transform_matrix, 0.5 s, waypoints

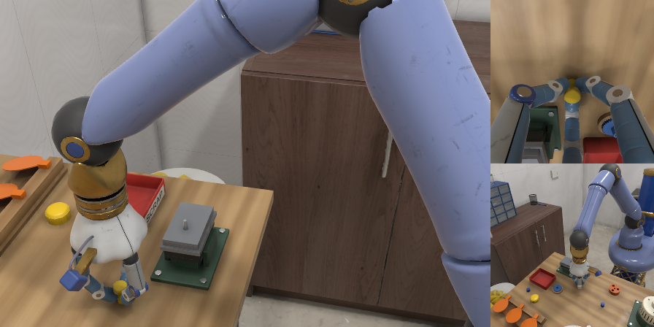R 519 -57 24, 0 1 -100, 92 -39 0, 7, tips 0 -12 146, 10 6 146, -10 6 146. Camera 188 353 600, 28 -75 -60, -94 -34 -1
matrix: 0.395 0.919 0.004 0.519 0.919 -0.395 0.008 -0.057 0.009 0.000 -1.000 0.024; gripper: 0.007; thumb: 0.000 -0.012 0.146; index: 0.010 0.006 0.146; middle: -0.010 0.006 0.146

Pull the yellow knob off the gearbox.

matrix: 0.394 0.919 0.005 0.519 0.919 -0.394 0.008 -0.056 0.009 0.001 -1.000 0.020; gripper: 0.000; thumb: 0.000 0.001 0.139; index: -0.006 -0.004 0.137; middle: 0.005 -0.004 0.136
